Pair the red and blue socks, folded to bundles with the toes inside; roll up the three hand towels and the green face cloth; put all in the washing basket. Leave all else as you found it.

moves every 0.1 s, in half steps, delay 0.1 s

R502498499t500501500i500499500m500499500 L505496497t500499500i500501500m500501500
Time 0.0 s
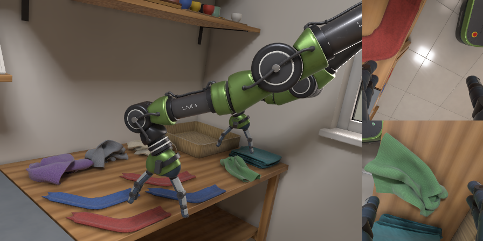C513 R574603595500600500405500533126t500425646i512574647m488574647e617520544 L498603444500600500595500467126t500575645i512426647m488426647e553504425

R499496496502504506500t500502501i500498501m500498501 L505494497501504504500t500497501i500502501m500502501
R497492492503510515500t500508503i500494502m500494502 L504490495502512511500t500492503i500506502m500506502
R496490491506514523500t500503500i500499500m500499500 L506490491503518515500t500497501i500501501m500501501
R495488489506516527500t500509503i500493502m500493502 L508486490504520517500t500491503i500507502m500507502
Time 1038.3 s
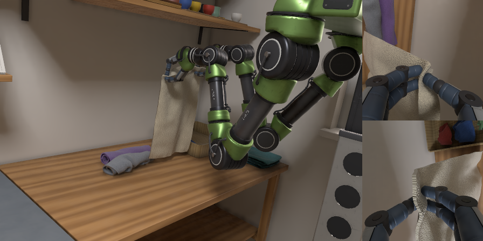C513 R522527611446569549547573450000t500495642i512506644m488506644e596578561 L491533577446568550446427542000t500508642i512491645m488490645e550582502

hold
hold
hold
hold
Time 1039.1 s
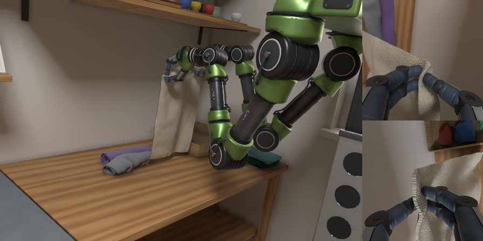C513 R522527611446569549547573450000t500495642i512506644m488506644e596578561 L491533577446568550446427542000t500508642i512491645m488490645e550582502

R461526525498498496500 L462526523496498495500
R461530525498498496500 L462530523496498495500
R471534520496498495500 L470534517496500495500
R483540513496500495500 L484540511496500495500
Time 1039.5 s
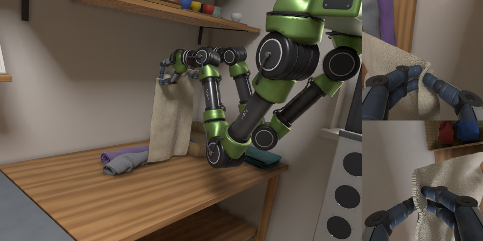C513 R515532615448571548549571449000t500495642i512506644m488506644e596578562 L484538581448571547444430544000t500508642i512491645m488490645e548581503

R493544503496500495500 L495546504496500495500
R502546497494500494500 L502550497494500494500
R515548488493500493500 L513552487493500493500
R524550480492500490500 L523554479492500490500
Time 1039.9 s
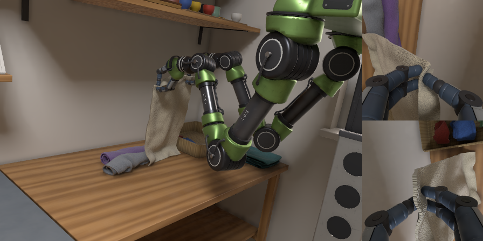C513 R514539616450574545551567447000t500495642i512506644m488506644e598579562 L483546582450574545442433546000t500508642i512491645m488490645e548582501

R533552471492500490500 L533554471492500490500
R538552465490500489500 L538552465490500489500
R542552463490500489500 L541552462490500489500
R543552461489500488500 L541550465490500489500
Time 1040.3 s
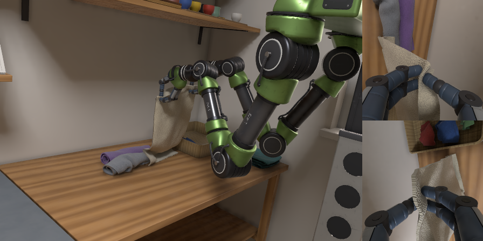C513 R519549611455579541555561443000t500495642i512506644m488506644e604582559 L489556577455579541438439549000t500508642i512491645m488490645e552585495

R543552461489500488500 L541552465489500488500
R543552461489500488500 L540552463489500488500
R543552461489500488500 L540550463489500488500
R543554461490500486500 L540550463489500488500
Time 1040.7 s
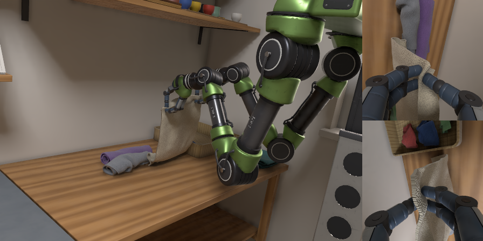C513 R526557605459584537559555440000t500495642i512506644m488506644e611586556 L495564572460584537434446552000t500508642i512491645m488490645e556588488

R542552463490500486500 L541550465489500488500
R541552465489500488500 L538548465489500488500
R540550463490500489500 L537546467490500489500
R538548465490500489500 L535544467490500489500
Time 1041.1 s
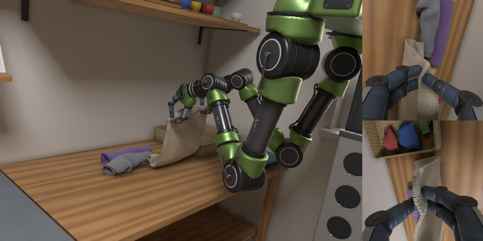C513 R534568598467589530563545436000t500495642i512506644m488506644e618589552 L502574565467589530430455556000t500508642i512491645m488490645e560590482

R537546467492500490500 L534542469492500490500
R536544469492500490500 L534542469492500490500
R535544470492500490500 L534542469492500490500
R534544469490500489500 L533540471492500490500
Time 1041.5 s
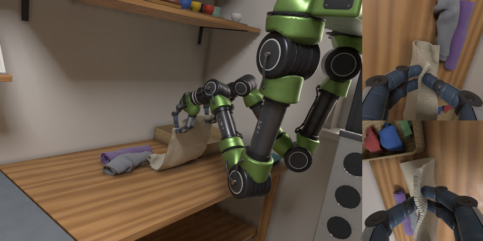C513 R540576592472592526565538434000t500495642i512506644m488506644e626591549 L508582559472592526428462558000t500508642i512491645m488490645e563592475

R534544469490500489500 L533540471490500489500
R534544469492500490500 L533540471490500489500
R535544470491500492500 L533540471490500489500
R535544470491500492500m500486493 L533540471491500492500
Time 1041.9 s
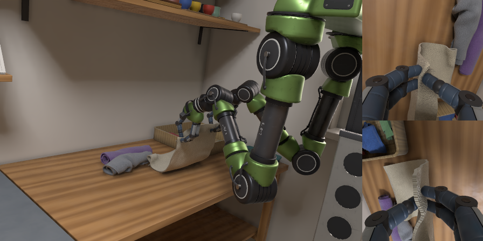C513 R546584587478595521567531433000t500495642i512506644m488506644e633592547 L514589554478595521426470560000t500508642i512491645m488490645e566592469

R536544469492500490500 L531540473491500492500
R534542469492500490500 L531540473491500492500
R534542469492500490500 L529538473492500490500
R534544469491500492500 L529538473494500491500
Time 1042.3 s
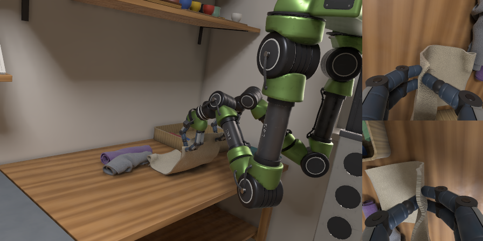C513 R552592582483597516569524431000t500495642i512506644m488506644e641592545 L519596550483597515424477561000t500507642i512491645m488490645e569593464

R534544469491500492500 L529538473494500491500
R534544469491500492500 L530538471492500490500
R534542469492500490500 L531538473492500490500
R531540473494500491500 L528536475493500493500
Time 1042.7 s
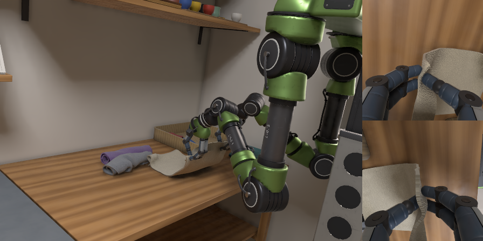C513 R557599577487598512570517430000t500495642i512506644m488506644e648592543 L523602546487598512423483562000t500507642i512491645m488490645e571592458

R523528482 L521526482494500494500
R514514490498500496500
hold
R501500498
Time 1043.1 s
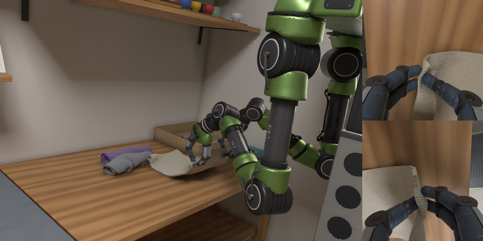C513 R561604573491599509570512430000t500495642i512506644m488506644e653592543 L527607542491599508423488563000t500507642i512491645m488490645e572592454

hold
hold
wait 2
R501500498 L500498500
hold
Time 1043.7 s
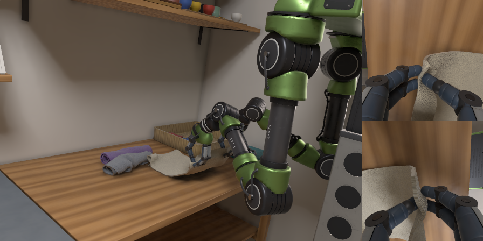C513 R561605573491599508570512430000t500495642i512506644m488506644e653592543 L527607542492599508423488563000t500507642i512491645m488490645e572592454

hold
hold
R510506492498500499500 L511506490
R518514486497500498500 L520512484498500499500
R527520479497500498500 L527518477497500498500
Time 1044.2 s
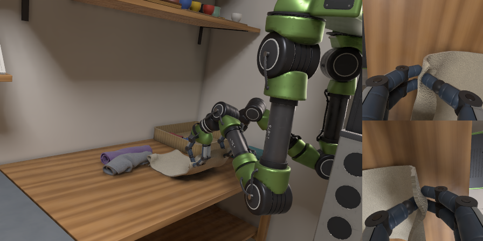C513 R561605573492599508570512430000t500495642i512506644m488506644e653592543 L527607542492599508423488563000t500507642i512491645m488490645e572592454

R528520478497500498500 L529518476496500495500
R528520478496500495500 L529520476
R528520478496500495500 L528520475496500495500
R527522477496500495500 L528520475
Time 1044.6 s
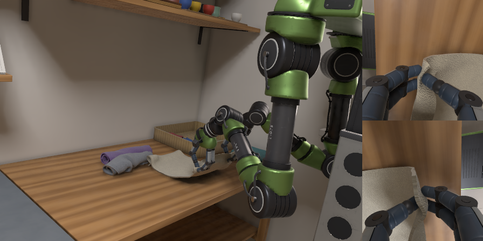C513 R565609569493600506570509429000t500495642i512506644m488506644e659591542 L532611538493600506423491563000t500507642i512491645m488490645e574591449

R527522477495500497500 L528518475496500495500
R527520477 L529520476
R527520477 L529520476
R527520477498500499500 L529520473498500499500
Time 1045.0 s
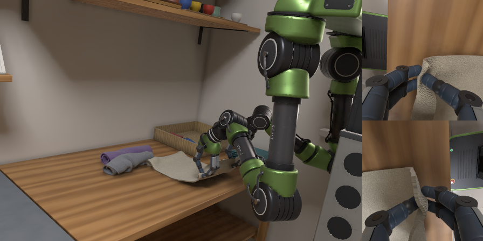C513 R569612566496600504571506429000t500495642i512506644m488506644e664590542 L536614535496600504422494563000t500507642i512491645m488490645e574590443

R527520479 L529520473498500499500
R526520478499500497500 L529522473
R524520480 L527520477
R517514485498500499500 L518514483498500499500
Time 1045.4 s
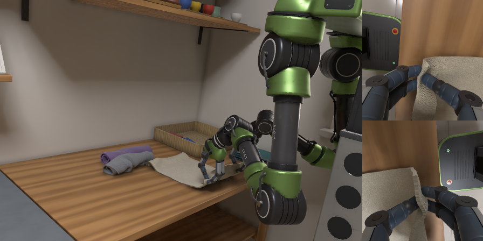C513 R574616562496600503571505429000t500495642i512506644m488506644e670589543 L541617530496600503422495563000t500507642i512491645m488490645e575589437

hold
hold
hold
hold
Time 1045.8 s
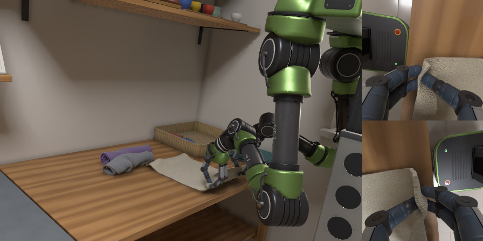C513 R576618560497600502571504429000t500495642i512506644m488506644e673588544 L544620528497600502422496563000t500507642i512491645m488490645e574588434

hold
hold
hold
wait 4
R494498506495500492500 L499498502497500493500
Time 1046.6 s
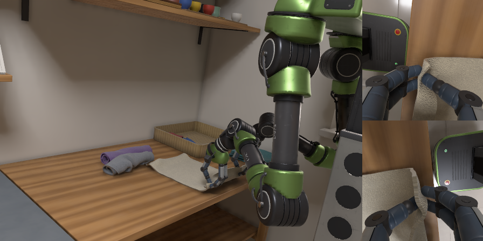C513 R576618560497600502571504429000t500495642i512506644m488506644e673588544 L544620528497600502422496563000t500507642i512491645m488490645e574588434

R484500514491500487500 L494498506491500487500
R478500519486500484500 L490498508486500484500
R476502520486500482500 L489498510485502483500
R477504521486500482500 L489500510485500483500
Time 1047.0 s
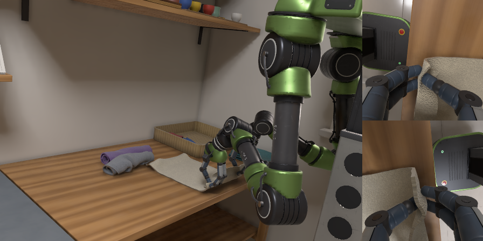C513 R575618561503600498571497429000t500495642i512506644m488506644e667590542 L543620528503600498422503563000t500507641i512491645m488490645e575589439

R478508519486500484500 L490504508485500483500
R479510518488502485500 L490506508486500484500
R480510516488502485500 L490508508486500484500
R483512515488500485500 L491508506488500485500
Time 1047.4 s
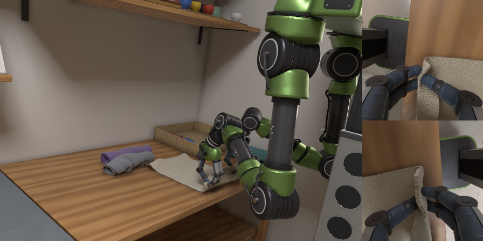C513 R571619565513599489569483430000t500495642i512506644m488506644e655592542 L542620530513599489423517562000t500507641i512491645m488490645e574591448

R485512512489500488500 L492508505489500488500
R488512511490500489500 L495508504490500489500
R492512509492500490500 L498508503492500490500
R496508507494500494500 L499506502494500494500
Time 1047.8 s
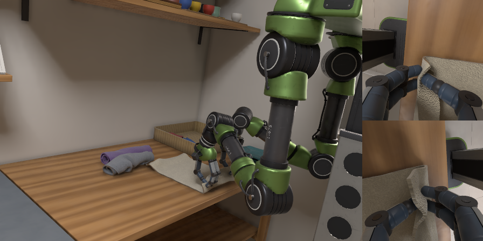C513 R568622567521596482567473431000t500495642i512506644m488506644e647592544 L540622531520596482425527561000t500507641i512491645m488490645e572592455

hold
hold
hold
hold
hold
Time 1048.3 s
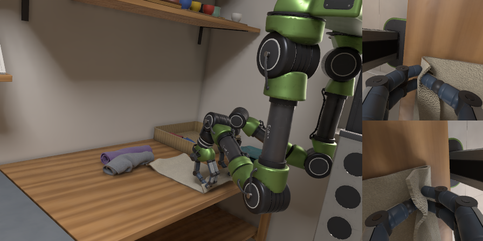C513 R567623568523595480567469432000t500495642i512506644m488506644e644593544 L540623531523595480426531560000t500507641i512491645m488490645e572592457

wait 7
R497500501 L492502505
R495502504 L486504510
R495502504 L486502510
hold
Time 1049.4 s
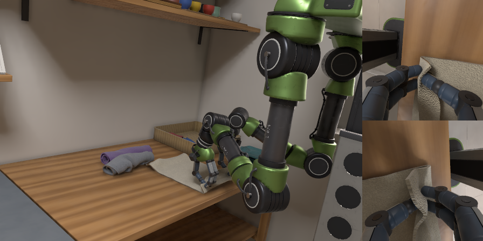C513 R567623568523595480567469432000t500495642i512506644m488506644e644593544 L539623532523595480426531560000t500507641i512491645m488490645e571592458

hold
L501500498
hold
hold
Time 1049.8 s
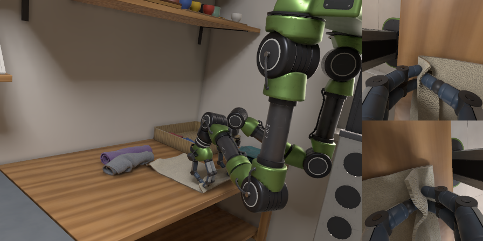C513 R566623569523595480567469432000t500495642i512506644m488506644e643593544 L538623533523595480426531560000t500507641i512491645m488490645e571592459

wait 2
R500500500499500502500 L500498500t500484492
R499500502t500510495i500491497m500491496 L499498502501500503500t500490495i500510495m500511495
R498500503501498503500t500498501i500502501m500502500 L498498503t500502501i500500499m500501499
R495500504502498504500t500489504i500509503m500509502 L497500505502500504500t500511504i500492501m500494501
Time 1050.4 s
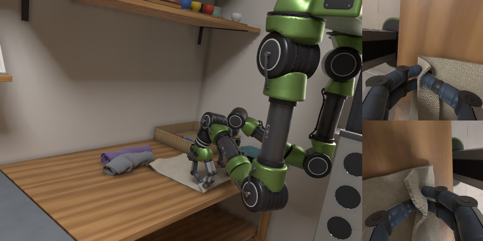C513 R566623569523595479567469432000t500495642i512506644m488506644e643593544 L538623533523595480426531560000t500507641i512491645m488490645e571592459

R495498504t500485504i500512502m500513502 L495500504t500514504i500490501m500491501
R495498504502500504500t500488503m500510502 L495500504502500504500t500513504i500491502
Rt500491501i500508501m500508501 L496498502t500508501i500493501m500493501
R498500503502500504500t500497500i500504500m500504500 L498498503502500504500t500505500
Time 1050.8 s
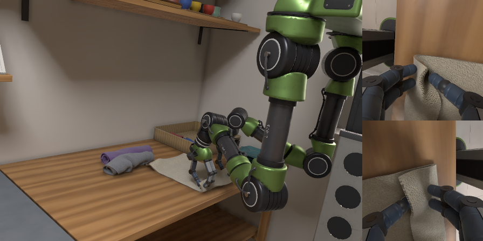C513 R565623570521596481568471432018t500482646i512516646m488517647e643593544 L537624534521596481425528560020t500519645i512482646m488482646e571592459

R498500503503500502500t500496500i500505500m500504500 L497498505503500502500i500496500m500496500
R495500504503500502500m500503500 L497498505503500502500t500503500i500496500m500496500
R495498504502500504500t500496500i500505500m500504500 L495496504503500502500
R495494504504500505500i500503500 L495494504502500504500t500502500
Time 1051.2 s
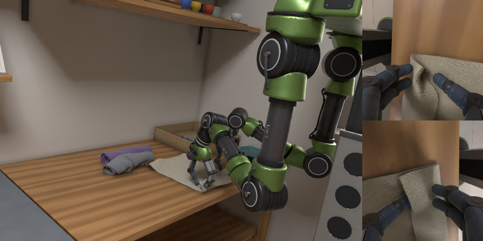C513 R565623571520596482568473432028t500477646i512522647m488522647e644593544 L536623535519596482425526561030t500524645i512477647m488477647e571592459

R495488504506500506500 L495490504504500505500
R495484504507500507500 L495484504506500509500
R495480504506500509500m500501500 L498478503506500509500
R499478502506500509500 L499476502508500510500
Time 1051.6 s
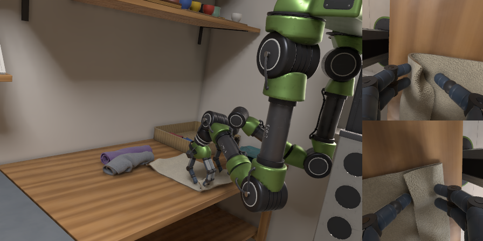C513 R563622572517597485569478431033t500474646i512525647m488525647e644593544 L535622536517597484424523561034t500526646i512475647m488475647e571592459

R504476498508500510500 L503476499509500508500
R511476493510500511500 L508476495510500511500
R517476487510500511500 L513476491510500511500
R520478484510500511500 L516478489510500511500
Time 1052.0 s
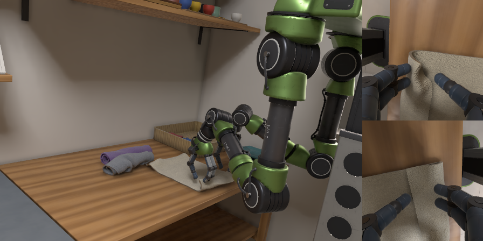C513 R563618572511599489570485430034t500474646i512525647m488525647e647592544 L535618536511599490423515562034t500526646i512475647m488475647e571592457

R521478482511500512500 L518478490510500511500
R520480484510500511500 L518480490510500511500
R515486488507500507500 L513486494
L508492495504500505500
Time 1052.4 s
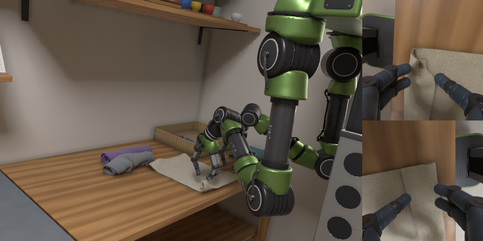C513 R566614569504600496571494430034t500474646i512525647m488525647e654592542 L537614535504600495422506563034t500526646i512475647m488475647e573592451

R504498498
hold
hold
R506504494502500504500 L507506497502500501500
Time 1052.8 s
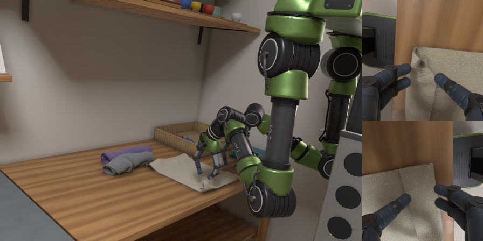C513 R567614569503600497571496430034t500474646i512525647m488525647e656592542 L538613535502600497422504563034t500526646i512475647m488475647e573592450

R509510489504500505500 L513512494505500503500
R513516487506500506500 L519518493507502507500
R513518487507500507500 L520518494507502507500
R513518487507500507500 L520520494507500507500
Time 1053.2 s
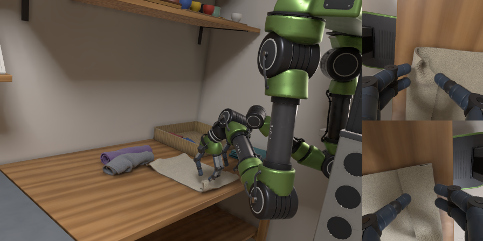C513 R568615568501600499571499430034t500474646i512525647m488525647e659591542 L539615534501600499422501563034t500526646i512475647m488475647e574591446

R512520489507500507500 L519522493507500507500
R509526489 L514526492
R507530493 L510528495
R503534495 L507532497
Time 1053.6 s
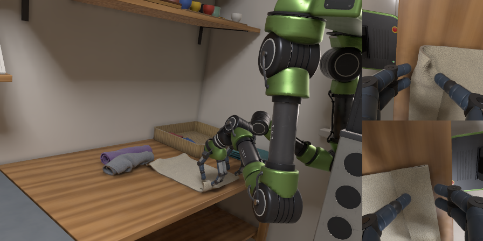C513 R570619566497600503571505430034t500474646i512525647m488525647e666590542 L542619533496600503423495563034t500526646i512475647m488475647e573589439

R504534498 L506532499
R503524499 L504524498
hold
hold
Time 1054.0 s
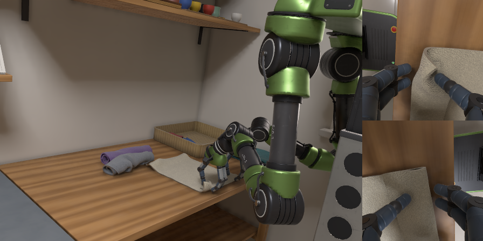C513 R571624565497600503571505430034t500474646i512525647m488525647e668589542 L543624533496600503423495563034t500526646i512475647m488475647e574589437

R501500498
R501500498
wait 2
R501504498 L500502500
R500506500t500503499i500498499m500498499 L500504500t500498500i500502500m500502500
R500506500t500507498i500495499m500495499 L500506500t500494499i500504499m500505499
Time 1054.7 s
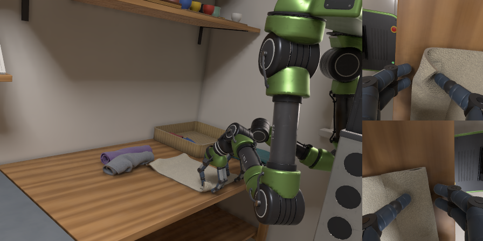C513 R571625565496600503571505430034t500474646i512525647m488525647e669589542 L543625533496600504423495563034t500526646i512475647m488475647e574589437

R500504500t500502500i500499500m500499500 L500506500t500498500i500501500m500501500
Rt500507498i500495499m500495499 Lt500492498i500506499m500506499
Rt500500501i500499501m500499501 L501504498t500487495i500511497m500511497
R500504500t500504499i500497499m500497499 L501504498t500485495i500512497m500512497
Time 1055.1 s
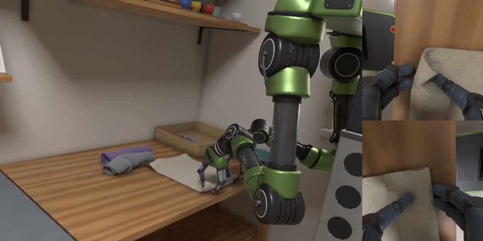C513 R570626565496600503571505430027t500478645i512522646m488522646e669589542 L543626533496600504423495563027t500522645i512478646m488478646e574589437

Rt500498501i500501501m500501501 Lt500491497i500508498m500508498
Rt500502500i500498500m500498500 L500502500t500499501i500502500m500502500
R501504498t500504499i500497499m500496499 L500502500t500502502i500500501m500500501
Rt500503499i500497499m500496499 Lt500503502i500499501m500499501
